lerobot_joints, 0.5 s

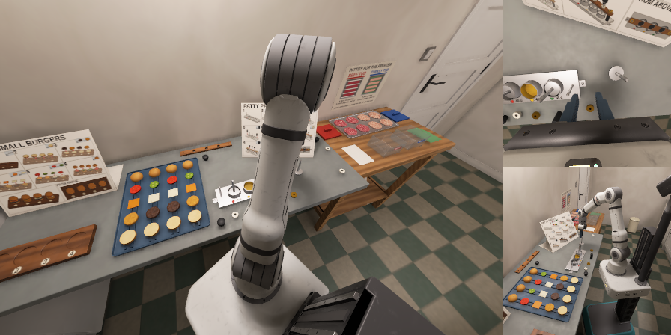R joints 62 18 114 1 48 -39, 280 -407 156, 1 0 -100, -40 -92 -1, 32. Torso joints 540. Base. Head -43 47. Camera -19 96 690, 50 -47 -73, -68 -73 0
{"j1.pos": 61.9, "j2.pos": 18.3, "j3.pos": 113.6, "j4.pos": 0.7, "j5.pos": 48.1, "j6.pos": -38.9, "grip.pos": 29, "t1.pos": 539.5, "forward.pos": 0.0, "left.pos": 0.0, "turn_left.pos": 0.0, "pan.pos": -43.2, "tilt.pos": 47.1}

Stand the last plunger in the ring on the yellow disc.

{"j1.pos": 68.8, "j2.pos": 28.6, "j3.pos": 100.9, "j4.pos": 0.3, "j5.pos": 50.2, "j6.pos": -45.6, "grip.pos": 29, "t1.pos": 539.5, "forward.pos": -0.1, "left.pos": 0.0, "turn_left.pos": 0.0, "pan.pos": -43.2, "tilt.pos": 47.1}
